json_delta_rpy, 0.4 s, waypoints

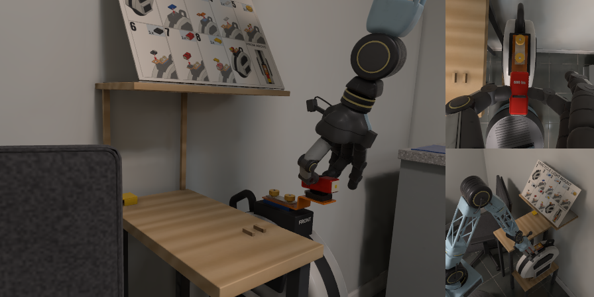R 577 -149 886, 38 -11 -92, -26 -97 1, 27, tips 0 -27 157, 30 95 176, 0 23 159, -30 95 176. Base. Camera 307 559 1059, 60 -79 -15, -79 -61 3

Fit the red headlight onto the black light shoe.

{"arm": {"position": {"x": -0.6, "y": 0.5, "z": 4.5}, "grip": 0.08, "thumb": {"thumb_x": 0.0, "thumb_y": 19.0, "thumb_z": -9.4}, "index": {"index_x": 0.0, "index_y": 0.4, "index_z": 0.0}, "middle": {"middle_x": 0.0, "middle_y": -30.7, "middle_z": -17.4}, "ring": {"ring_x": 0.0, "ring_y": 0.4, "ring_z": 0.0}}}
